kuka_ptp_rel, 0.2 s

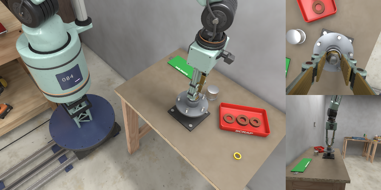R joints -26 36 110 0 33 15, 674 314 163, 0 0 -100, 20 -98 0, 41. Torso joints 143. Base. Camera 947 -194 805, -48 40 -78, 65 76 0

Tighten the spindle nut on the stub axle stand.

PTP_REL {A1 0.06, A2 -0.11, A3 0.20, A4 0.21, A5 -0.32, A6 -17.41}
